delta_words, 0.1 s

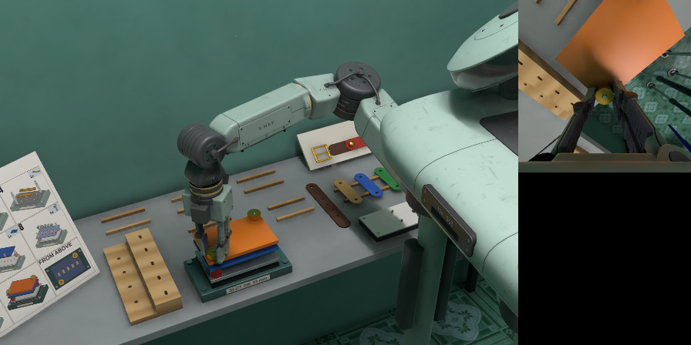R -134 875 1011, 0 100 0, 94 0 -33, 28. Base. Camera 1774, -3 57 82, 100 5 0

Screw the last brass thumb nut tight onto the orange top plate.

R right 0 tipaway 0 open 10 B500500500
